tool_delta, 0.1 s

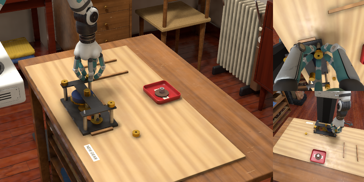R -172 881 1527, 0 100 0, 77 0 -64, 34, tips 0 -25 146, 24 -7 147, 15 20 147, -15 20 146, -24 -8 147. Base. Camera 1748, 1 53 85, 100 -1 0

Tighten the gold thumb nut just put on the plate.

R500500500500500447501t500500500i500500500m500500500r500500500l500500500 B500500500
